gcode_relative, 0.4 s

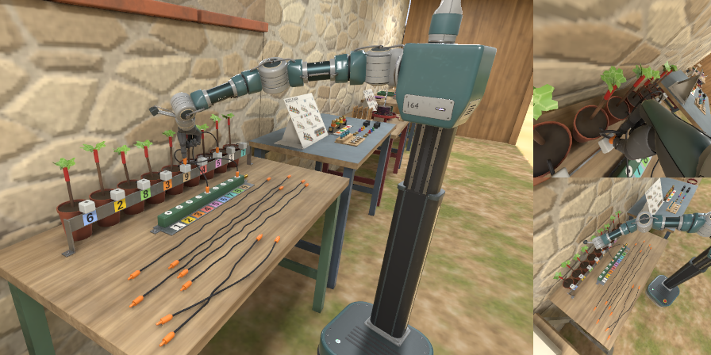R 458 -692 174, 4 -4 -100, -71 -71 0, 0, tips 15 36 125, 17 53 126, 6 43 74, -10 40 66, -21 39 59. Base. Camera 1092 331 558, -68 -64 -37, -70 71 6

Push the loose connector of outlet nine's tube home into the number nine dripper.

G91 G1 X-0.6 Y1.4 Z-7.8
M100 (thumb) 0.1 5.6 -2.6
M100 (index) 0.3 -5.2 -2.0
M100 (middle) 0.0 -0.1 -1.4
M100 (ring) 0.0 -0.5 -1.3
M100 (little) 0.2 -0.1 -1.4
